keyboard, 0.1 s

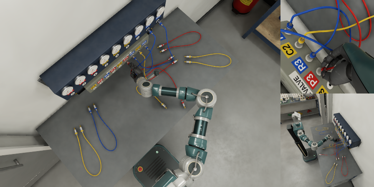R -60 1152 448, -68 0 73, 27 93 26, 5, tips 14 36 124, 23 57 126, 5 55 124, -10 40 66, -21 39 60. Base. Camera 1322, 0 97 22, 100 0 0

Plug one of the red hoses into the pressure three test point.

> z24 thumb -1 2 0 middle 1 2 -1
